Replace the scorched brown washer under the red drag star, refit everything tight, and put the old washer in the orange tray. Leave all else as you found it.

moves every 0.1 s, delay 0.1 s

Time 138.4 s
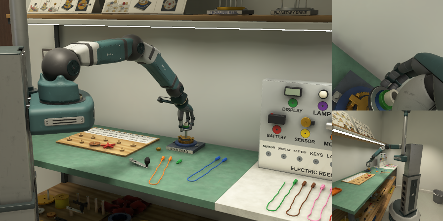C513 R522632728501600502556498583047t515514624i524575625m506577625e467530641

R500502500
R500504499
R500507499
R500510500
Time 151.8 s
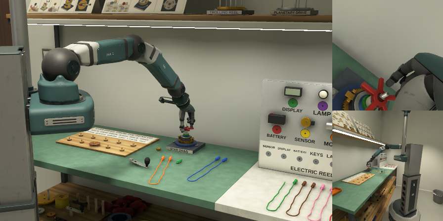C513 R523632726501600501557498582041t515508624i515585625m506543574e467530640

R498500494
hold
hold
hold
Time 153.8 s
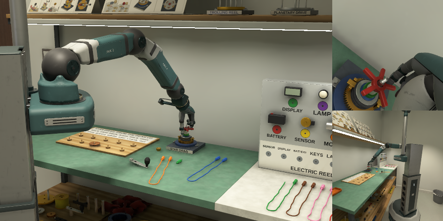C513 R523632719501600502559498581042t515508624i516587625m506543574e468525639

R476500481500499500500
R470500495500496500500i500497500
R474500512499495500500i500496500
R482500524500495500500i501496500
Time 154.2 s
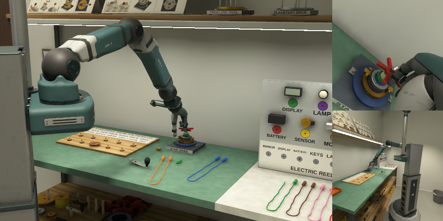C513 R513632714501600502557498582043t515508624i514588625m506543574e466515638

R496501530500497500500i501497500
R510500530
R522501520500501500500
R529500507500503500500i500503500
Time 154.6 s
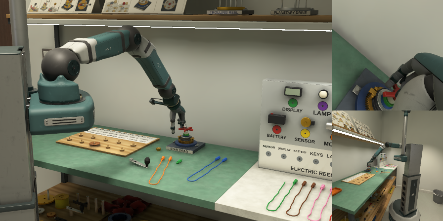C513 R513632726501600501554498584040t515508624i515582625m506543574e464522641

R527500490500505500500
R520500477501505500500i500504500
R506500470
R492499470500502500500i499502500
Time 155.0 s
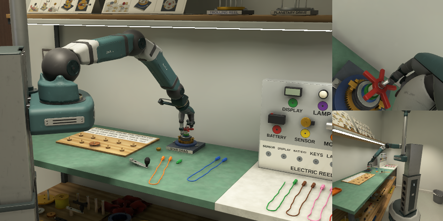C513 R523633720501600502559498581042t515508624i516586625m506543574e468526639

R479500478500499500500i499499501
R472500490500497500500
R472500506499496500500i500495501
R478500521499495500500
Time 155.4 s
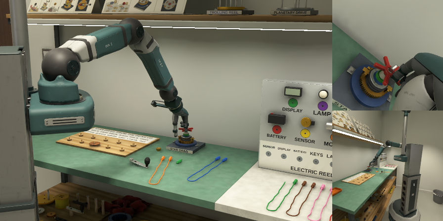C513 R514633713501600502557497582043t515508624i514589626m506543574e466516637

R491501529499496500500i501496500
R506500531
R519500524500501500500i501500499
R528500512501503500500i501502499
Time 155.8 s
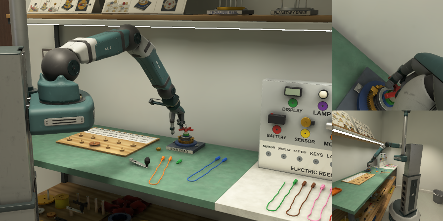C513 R512633725501600501554499584040t515508624i515582626m506543574e464522641

R529500495501504500500i500504499
R523500481500504500500i500505500
R511500471500504500500
R497500468i499502500
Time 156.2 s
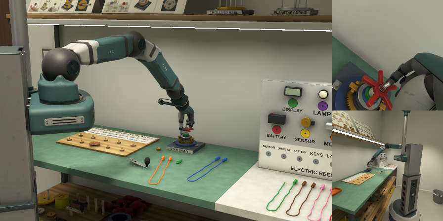C513 R523633722501600501558498581041t515508624i516586625m506543574e468527639

R482500475500500500500
R472500486500498500500
R471501502500496500500i500497500
R476501516500495500500i501496500
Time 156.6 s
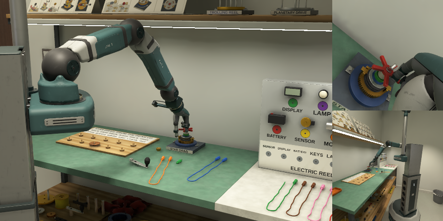C513 R515633713501600502558498582043t515508624i514589625m506543574e467516637

R487500527499496500500i501496501
R501500532499497500500
R515501526500500500500
R526500517501502500500
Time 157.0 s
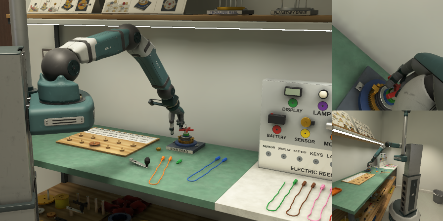C513 R512633724501600501553498585040t515508624i515582626m506543574e464521641

R527500504500503500500i500503500
R522500493500503500500
R515501488501503500500i500503500
R510500488501503500500i500503499
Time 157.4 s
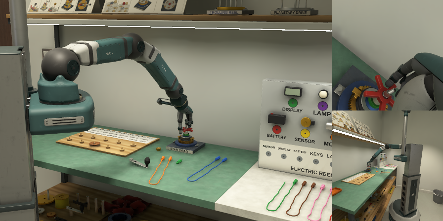C513 R522633725501600501557498582041t515508624i516584626m506543574e467529640

R506500489i499502499
R505500490
R505500492500501500500
R504499493
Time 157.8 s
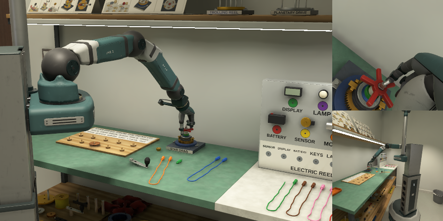C513 R523633722501600502558498581043t515508624i518589625m506543574e468527639

R505499494i497496500
hold
Ri496494500
Ri496494500
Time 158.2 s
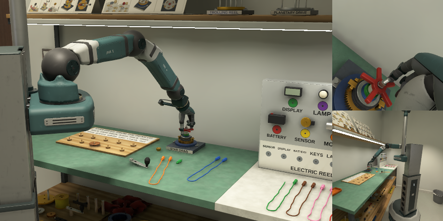C513 R523633722501600501558498581043t515508624i518589625m506543574e468526639

R504500495i496493500
Ri495493500
Ri495492500
R504499492i495492500
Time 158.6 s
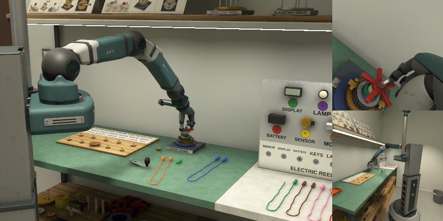C513 R523633722501600502558498581043t515508624i516588625m506543574e468527639

R504499490
R505500490i496491500
R505500491500502501500
Ri497489500
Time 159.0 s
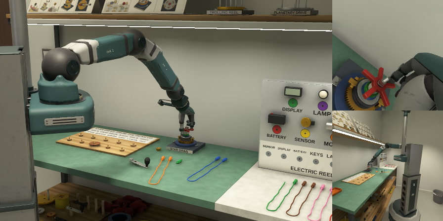C513 R523633721502600502558498581043t515508624i515589625m506543574e468525639

Ri497488500
Ri497487499
Ri497486499
Ri497486499
R505500492i497485499
R504499497500501500500
R503497502500500500500i498485499
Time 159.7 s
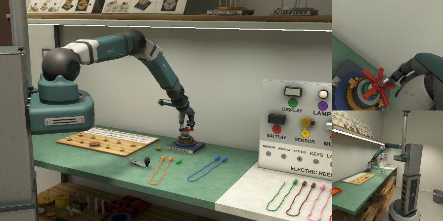C513 R523633721501600502559498581043t515508624i515588625m506543574e468525639

R503487502i499486499
R502476498
R493474485501502501500i500492499
R481481473502504502500t500505500i501496500
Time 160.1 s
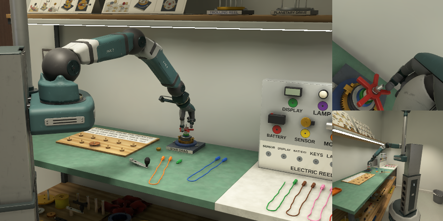C513 R523628722501600501558498581036t515508624i514575625m506543574e468523638

R472493463502504503500t500511500i501500501
R466504455502504503500t500501500i501500501
R464510452502505503500t500505500i501495500m500500499
R464512452502505503500t500501500i501500500m500501500
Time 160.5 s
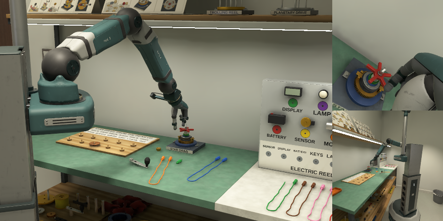C513 R512624707498600505563497578029t515515625i515574625m506543574e465505634

R464513452501504503500t500507499i500496499m500500499
R464513452501504503500t500504500i500504500m500500501
R464513452502504503500
R464514453502504503500
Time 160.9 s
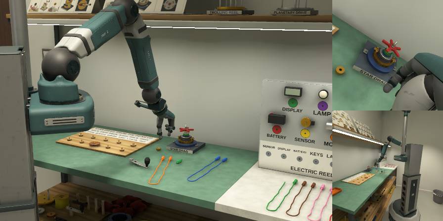C513 R496630686495599509568497573024t515518624i515571625m506543573e462497631

R467514457502504503500
R472514462501503503500
R480514474500502502500
R488513485
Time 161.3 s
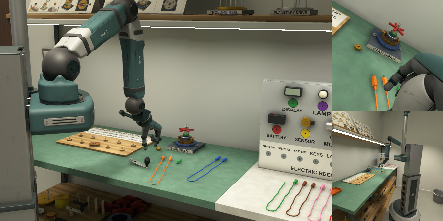C513 R482636668492599512572498569025t515519625i516574625m506543574e462497631

R494508493
R499503498500500500500
hold
R500500500
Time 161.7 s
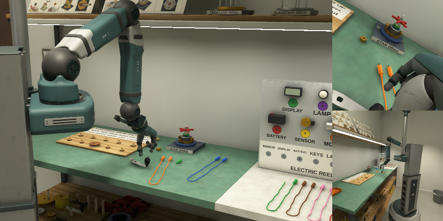C513 R478639663491599512573498568025t515519625i516574625m506543574e463500632

R500500500
R502504498501502501500
R503509495501504501500
R503513496501503501500
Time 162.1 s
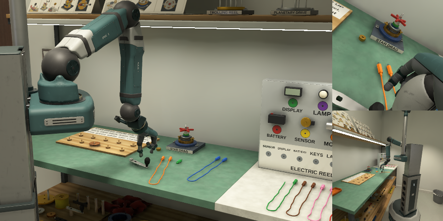C513 R479641663490599513574498567025t515519625i516574625m506543574e464501632

R502515498
R500514499
R500512499
R500507500
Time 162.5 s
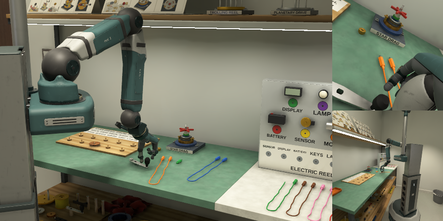C513 R479647662490599514576498565025t515519625i516574625m506543574e466507634

hold
hold
Rt500505500i500496500
hold
Rt500505500
